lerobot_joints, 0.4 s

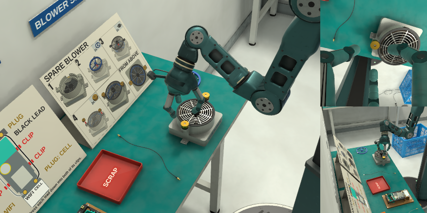R joints -23 5 120 41 -109 123, 344 187 165, 0 0 -100, 17 -99 0, 59, tips 0 -37 152, 33 19 152, -33 19 152. Torso joints 773. Camera -400 712 1076, 61 -36 -70, -57 -82 -7
{"j1.pos": -23.2, "j2.pos": 5.5, "j3.pos": 120.4, "j4.pos": 41.2, "j5.pos": -109.1, "j6.pos": 123.4, "grip.pos": 40, "thumb_x.pos": 0.0, "thumb_y.pos": -37.2, "thumb_z.pos": 152.5, "index_x.pos": 32.8, "index_y.pos": 19.0, "index_z.pos": 152.4, "middle_x.pos": -32.8, "middle_y.pos": 18.9, "middle_z.pos": 152.4, "t1.pos": 772.8}

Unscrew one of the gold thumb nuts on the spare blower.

{"j1.pos": -22.4, "j2.pos": 4.2, "j3.pos": 117.2, "j4.pos": 41.8, "j5.pos": -107.6, "j6.pos": 118.5, "grip.pos": 27, "thumb_x.pos": 0.0, "thumb_y.pos": -26.8, "thumb_z.pos": 151.0, "index_x.pos": 21.7, "index_y.pos": 12.4, "index_z.pos": 150.4, "middle_x.pos": -21.7, "middle_y.pos": 12.4, "middle_z.pos": 150.4, "t1.pos": 772.8}
